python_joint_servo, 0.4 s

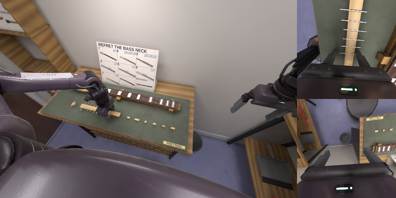R joints -22 134 25 119 -65 33 145, 420 -292 304, 0 0 -100, 0 100 0, 110. L joints 90 70 -121 108 -60 -9 37, 386 344 39, 0 0 -100, 100 2 0, 64. Torso joints 836. Base. Head 16 54. Camera 125 20 676, 56 16 -82, 27 -96 0
right.servo_j([-0.384, 2.344, 0.445, 2.079, -1.126, 0.571, 2.537])
right.gripper.move(0.110)
left.servo_j([1.567, 1.215, -2.105, 1.881, -1.053, -0.158, 0.642])
left.gripper.move(0.064)
torso.move(0.836)
base.move(0.000, 0.000, 0.000)
head.move(0.272, 0.950)

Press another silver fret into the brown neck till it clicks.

right.servo_j([-0.382, 2.343, 0.444, 2.080, -1.126, 0.570, 2.537])
left.servo_j([1.570, 1.221, -2.102, 1.889, -1.058, -0.161, 0.643])
left.gripper.move(0.049)
